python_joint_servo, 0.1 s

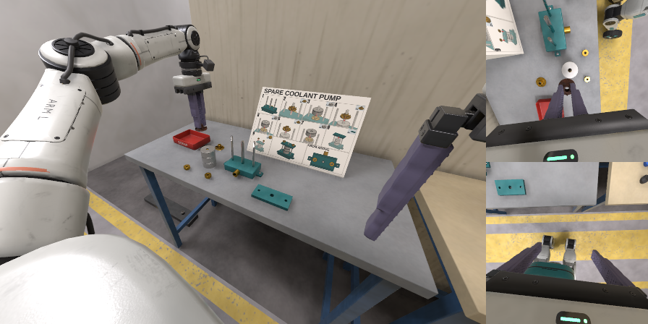R joints 125 24 -80 103 -52 104 -93, 318 -61 243, 0 0 -100, 0 -100 0, 128. L joints -48 129 44 45 116 -100 -94, 496 557 174, 0 -1 -100, -98 -17 0, 18. Torso joints 280. Base. Camera 138 56 406, 64 52 -57, 63 -78 0
right.servo_j([2.185, 0.413, -1.394, 1.791, -0.908, 1.820, -1.625])
right.gripper.move(0.128)
left.servo_j([-0.841, 2.258, 0.773, 0.788, 2.021, -1.747, -1.632])
left.gripper.move(0.018)
torso.move(0.280)
base.move(0.000, 0.000, 0.000)

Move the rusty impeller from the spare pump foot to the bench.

left.servo_j([-0.878, 2.190, 0.755, 0.807, 1.995, -1.680, -1.678])
left.gripper.move(0.008)
